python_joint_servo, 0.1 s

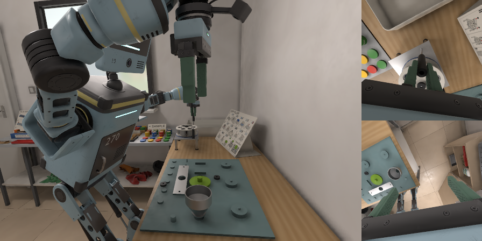R joints 155 34 -105 53 111 -114 20, 569 -348 494, 0 0 -100, 0 -100 0, 110. L joints 115 95 -77 60 -95 99 -153, 296 786 235, 0 0 -100, 88 -47 0, 19. Torso joints 400. Base. Camera 644 -705 517, -29 93 -21, 96 29 -4
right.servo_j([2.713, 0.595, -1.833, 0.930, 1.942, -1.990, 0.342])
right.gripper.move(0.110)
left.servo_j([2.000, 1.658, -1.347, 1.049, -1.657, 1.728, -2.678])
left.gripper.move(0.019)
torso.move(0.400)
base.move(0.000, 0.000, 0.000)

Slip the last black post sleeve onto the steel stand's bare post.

right.servo_j([2.713, 0.595, -1.834, 0.929, 1.942, -1.991, 0.341])
left.servo_j([1.992, 1.660, -1.356, 1.053, -1.647, 1.712, -2.674])
left.gripper.move(0.009)
